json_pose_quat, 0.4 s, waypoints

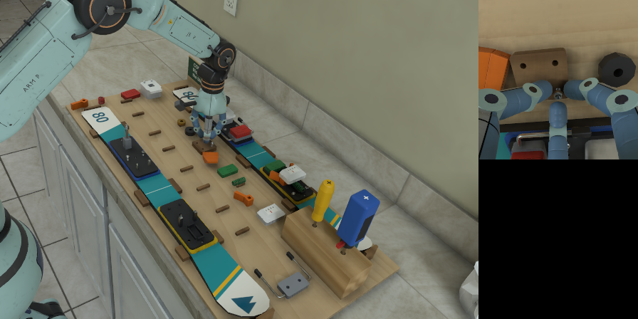R 561 52 40, 0 0 -100, 59 81 0, 14, tips 0 -15 146, 13 7 146, -13 7 147. Base. Camera -33 -741 750, 53 58 -62, 80 -59 13
{"arm": {"position": [0.561, 0.052, 0.040], "rotation": [0.002, -0.308, -0.952, 0.000], "gripper": 0.014, "thumb": [0.000, -0.015, 0.146], "index": [0.013, 0.007, 0.146], "middle": [-0.013, 0.007, 0.147]}, "base": [0.000, 0.000, 0.000]}

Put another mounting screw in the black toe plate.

{"arm": {"position": [0.561, 0.052, 0.038], "gripper": 0.006, "thumb": [0.000, -0.010, 0.146], "index": [0.009, 0.005, 0.146], "middle": [-0.008, 0.005, 0.147]}}
